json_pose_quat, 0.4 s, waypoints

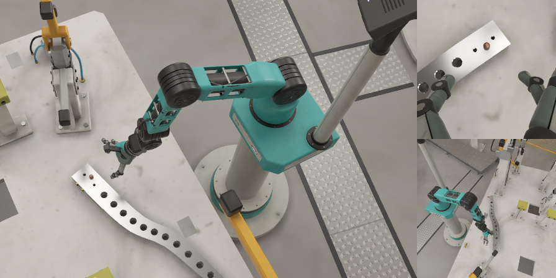R 578 -116 151, 53 -19 -82, -27 -96 5, 78, tips 0 -47 122, 19 83 111, 0 45 123, -19 82 112. Camera 795 609 1946, -28 -33 -90, -87 48 10
{"arm": {"position": [0.578, -0.116, 0.151], "rotation": [0.066, 0.947, -0.121, 0.290], "gripper": 0.078, "thumb": [0.000, -0.047, 0.122], "index": [0.019, 0.083, 0.111], "middle": [0.000, 0.045, 0.123], "ring": [-0.019, 0.082, 0.112]}}

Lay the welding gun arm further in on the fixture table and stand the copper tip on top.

{"done": true}
